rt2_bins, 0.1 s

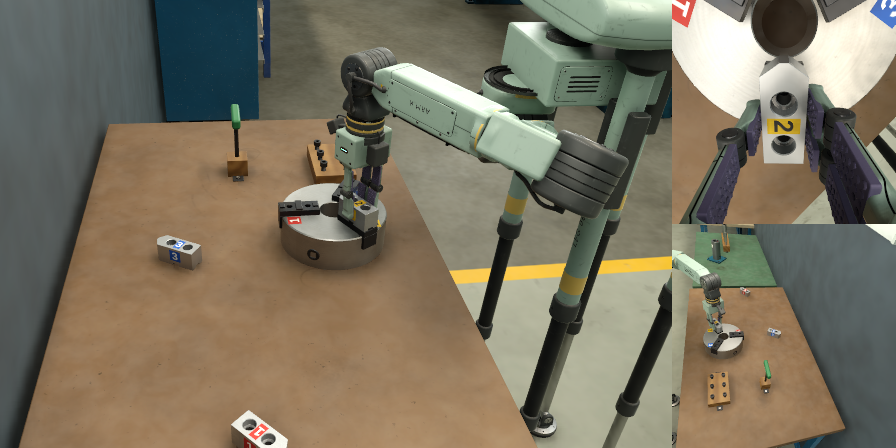R 515 55 932, 1 0 -100, -87 -50 -1, 32. Base. Camera 745 1013 1544, -16 -82 -55, -99 16 5

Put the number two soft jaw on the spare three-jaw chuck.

0 128 128 130 128 128 128 157 128 128 128
